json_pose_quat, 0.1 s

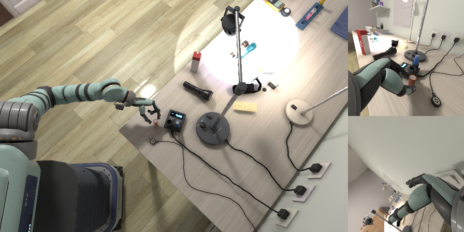R 534 -235 1084, 25 97 7, 97 -25 -4, 81, tips 13 -10 103, 18 89 104, 3 90 105. L 481 314 697, 34 -71 -62, -90 -43 0, 15, tips 13 -20 104, 13 -58 105, 5 -36 62. Camera 541 48 1546, 3 31 -95, 100 -5 1
{"right": {"position": [0.534, -0.235, 1.084], "rotation": [0.459, -0.549, -0.406, -0.568], "gripper": 0.081, "thumb": [0.013, -0.010, 0.103], "index": [0.018, 0.089, 0.104], "middle": [0.003, 0.090, 0.105]}, "left": {"position": [0.481, 0.314, 0.697], "rotation": [0.232, 0.761, -0.480, 0.368], "gripper": 0.015, "thumb": [0.013, -0.020, 0.104], "index": [0.013, -0.058, 0.105], "middle": [0.005, -0.036, 0.062]}}

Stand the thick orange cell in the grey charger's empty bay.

{"right": {"position": [0.534, -0.234, 1.084], "rotation": [0.459, -0.548, -0.406, -0.569]}, "left": {"position": [0.484, 0.308, 0.691], "rotation": [0.232, 0.762, -0.480, 0.368], "gripper": 0.010, "thumb": [0.013, -0.025, 0.103], "index": [0.013, -0.053, 0.104], "middle": [0.005, -0.036, 0.061]}}
